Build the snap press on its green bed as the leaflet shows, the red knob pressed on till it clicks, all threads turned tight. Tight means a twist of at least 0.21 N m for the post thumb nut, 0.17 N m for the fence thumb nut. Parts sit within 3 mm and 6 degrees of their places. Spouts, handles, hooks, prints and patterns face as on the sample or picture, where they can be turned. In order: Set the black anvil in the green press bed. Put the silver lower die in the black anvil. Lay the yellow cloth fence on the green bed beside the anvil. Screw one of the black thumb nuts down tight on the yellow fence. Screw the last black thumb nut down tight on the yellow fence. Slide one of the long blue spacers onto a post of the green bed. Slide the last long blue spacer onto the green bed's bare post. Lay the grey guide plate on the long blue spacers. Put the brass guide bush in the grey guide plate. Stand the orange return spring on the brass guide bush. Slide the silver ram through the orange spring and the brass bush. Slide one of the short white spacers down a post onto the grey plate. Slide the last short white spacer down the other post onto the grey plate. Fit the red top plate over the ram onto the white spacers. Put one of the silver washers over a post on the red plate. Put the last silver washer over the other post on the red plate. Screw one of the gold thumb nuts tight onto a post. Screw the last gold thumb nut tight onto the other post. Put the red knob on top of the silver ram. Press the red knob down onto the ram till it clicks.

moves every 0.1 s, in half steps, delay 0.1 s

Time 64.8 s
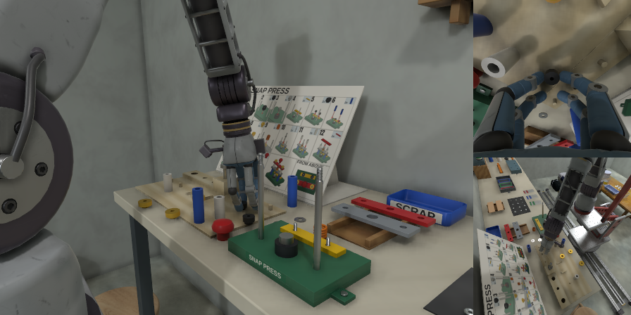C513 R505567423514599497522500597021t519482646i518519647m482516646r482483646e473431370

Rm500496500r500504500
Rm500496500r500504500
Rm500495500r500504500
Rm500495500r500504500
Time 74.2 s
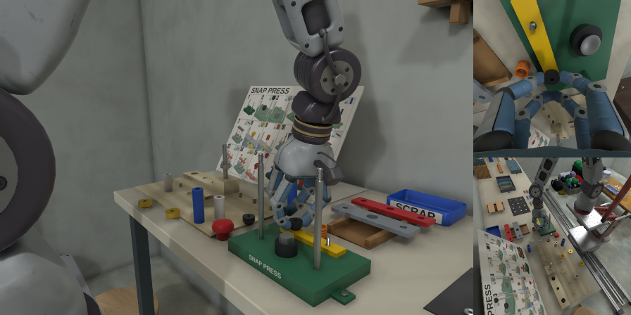C513 R522560387486596523406494465018t518483645i518517646m482505647r482494647e488422340

R500498500500492500500
R502496498502470502500t500499499i500500499m500501499r500500499
R505494493504442501500t500499500i500501500r500499500
R510496488506410501500t500495500i500504500m500504500r500495500
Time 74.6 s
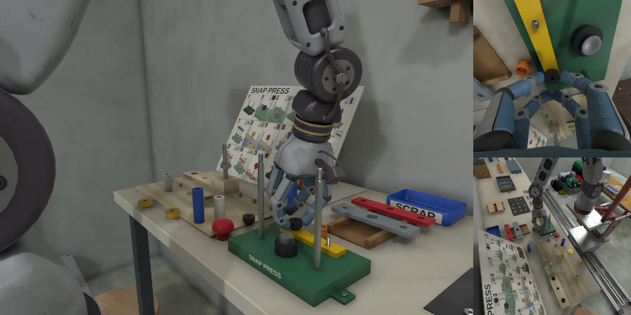C513 R522560387484596522409494458022t518481645i518520646m482507647r482492647e489422340

R512498488506390501500t500493501i500506500m500509500r500490500
R509502492506380501500m500512500r500488500
R503502495506378501500i500503500m500513500r500489500
R499502496507378503500t500500501i500499500
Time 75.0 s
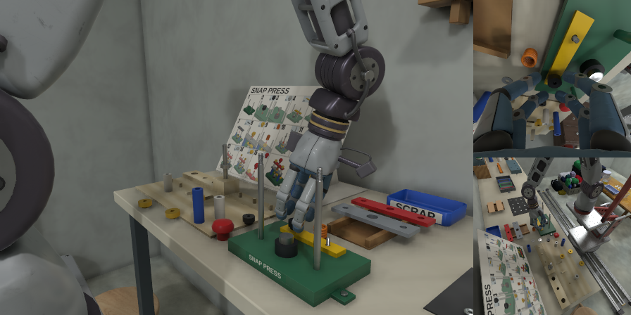C513 R524559384471595510458496409034t518475646i518525647m482514647r482484647e494425343

R500500498507380503500t500501501
R500500498507380503500t500502500i500497500
R502498498508380500500t500502500
R502500498508378500500
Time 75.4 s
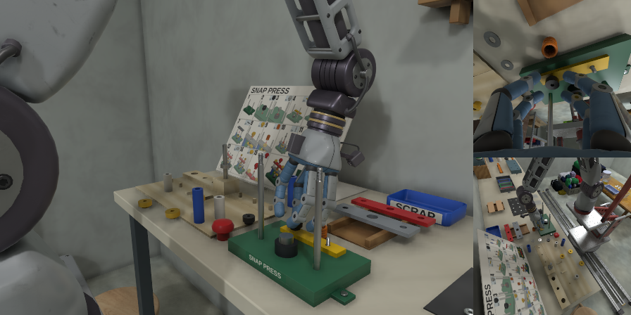C513 R524559383471595488540501408033t518475647i518525647m482523647r482477647e494429350

R502500498506378501500
R502500500506378501500
R504500499507380503500
R504500499507380503500
